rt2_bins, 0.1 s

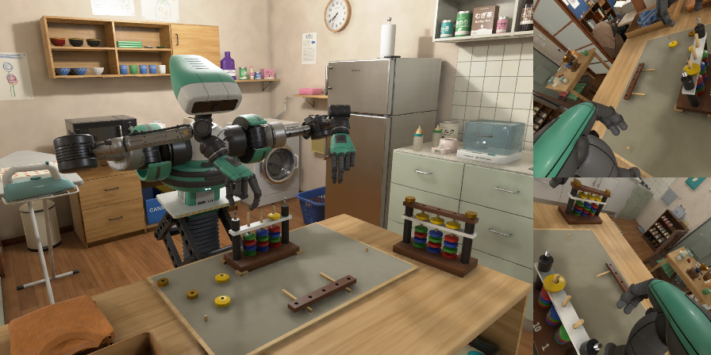R 466 -96 212, 1 1 -100, 88 47 1, 50, tips 15 14 124, 24 79 125, 7 79 126, -10 41 66, -21 39 59. L 476 255 229, 0 0 -100, -77 64 0, 54, tips 15 -12 125, 23 -81 126, 6 -81 126, -10 -40 66, -21 -39 59. Base. Camera 1298 -607 557, -78 56 -27, 59 81 -2

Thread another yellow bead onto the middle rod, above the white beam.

0 130 118 113 128 128 128 121 128 128 128 128 128 128 128 128 128 128 128 128 128 128 128 128 128 128 128 128 128 111 128 128 128 128 128 128 128 128 128 128 128 128 128 128 128 128 128 128
